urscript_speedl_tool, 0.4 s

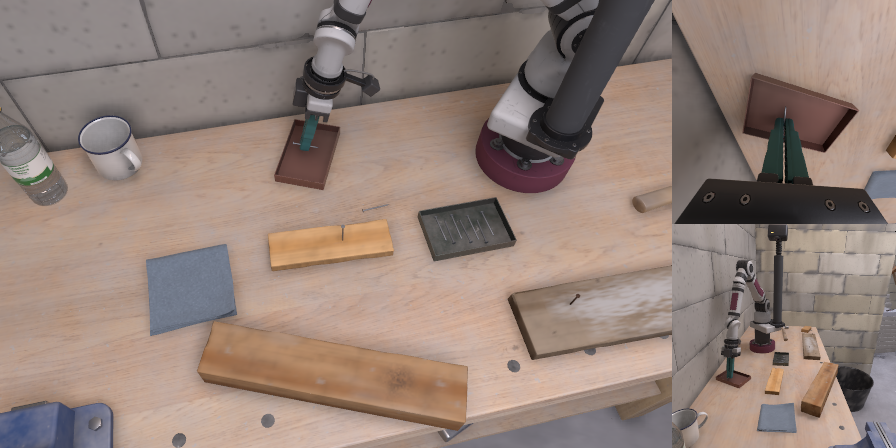R -50 726 656, -23 97 0, 0 0 -100, 2. Camera 1629, 1 84 55, 100 -1 0

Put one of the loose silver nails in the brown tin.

speedl(in_tool([0.003, -0.001, 0.003, 0.00, 0.00, 0.00]), a=5)
rq_move(214)
